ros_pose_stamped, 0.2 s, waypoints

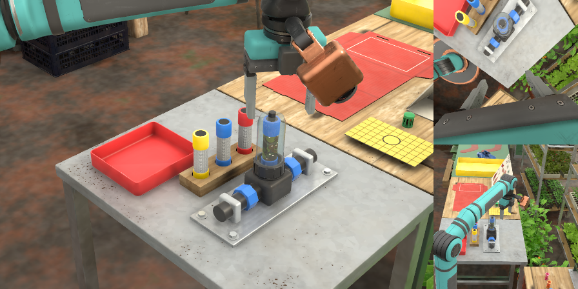R 574 -212 261, 0 -1 -100, 92 -40 0, 82. Camera 24 -880 762, 45 70 -55, 84 -54 1
pose: {position: {x: 0.5743, y: -0.2121, z: 0.2607}, orientation: {x: 0.836, y: 0.548, z: -0.002, w: 0.002}}
gripper: {position: 0.0821}

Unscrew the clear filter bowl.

pose: {position: {x: 0.6013, y: -0.1726, z: 0.2434}, orientation: {x: 0.948, y: 0.317, z: 0.001, w: -0.001}}
gripper: {position: 0.0771}
